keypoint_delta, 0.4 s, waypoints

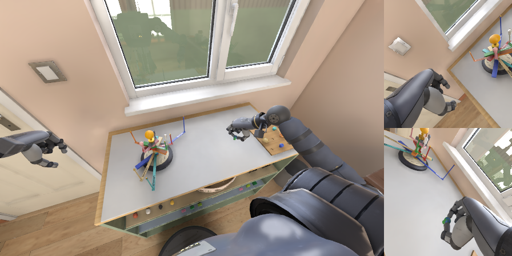R 214 488 408, -1 100 2, -76 -2 65, 5, tips 18 32 106, 18 60 108, 7 45 63, -10 42 56, -22 42 51. L -423 354 216, 0 100 2, 11 2 -99, 20, tips 15 -22 125, 15 -72 126, 6 -43 74, -10 -40 66, -21 -39 60. Base. Head -26 46. Camera 624, 0 72 70, 100 0 0

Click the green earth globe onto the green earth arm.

R360468483500501509499501486t500506497i501492496m500500500r500500500l500500500 L500500500500501496499500505t500501500i500500500m500500500r500500500l500500500 E499500
